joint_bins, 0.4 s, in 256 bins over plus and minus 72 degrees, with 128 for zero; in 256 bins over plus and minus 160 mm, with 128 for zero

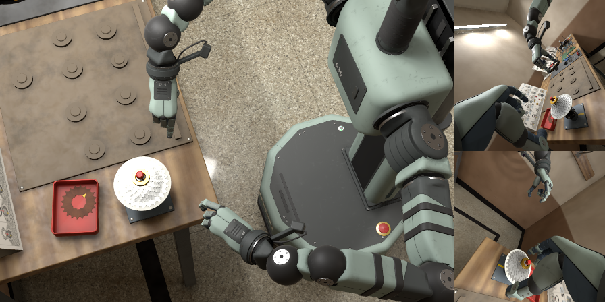R joints 142 15 41 86 9 -43 -57, 529 -14 1104, 0 0 -100, 35 94 0, 46, tips 12 -2 105, 13 76 107, 5 37 62, -8 33 55. L joints 118 74 85 104 41 -31 -90, 509 232 1120, 27 -39 -88, -50 73 -47, 38, tips 13 -5 96, 13 -75 97, 5 -36 62, -8 -34 56. Torso joints 696. Base. Camera 625 597 2453, -13 -35 -93, -95 31 1

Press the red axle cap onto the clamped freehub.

136 134 127 138 129 128 128 145 128 128 128 128 128 128 128 128 128 128 128 128 128 128 128 128 128 128 128 120 128 128 128 128 128 128 128 128 128 128 128 128 128 128 128 128
